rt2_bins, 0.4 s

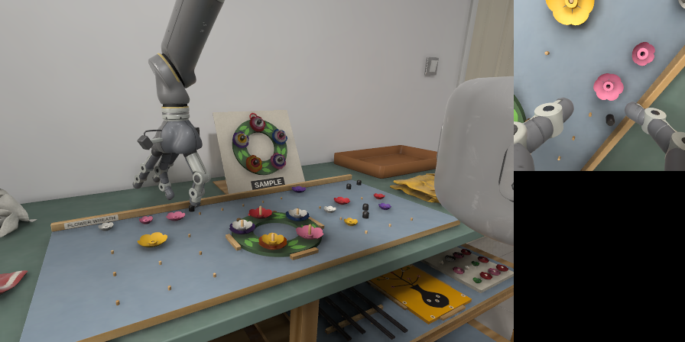R 731 85 83, -1 0 -100, 94 34 -1, 61, tips 0 -43 175, 30 124 157, 0 41 178, -30 125 156. Base. Camera 79 352 327, 77 -58 -27, -60 -80 0

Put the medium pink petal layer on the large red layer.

0 135 137 117 128 128 128 152 128 128 128 128 128 128 128 128 128 128 128 128 128 128 128
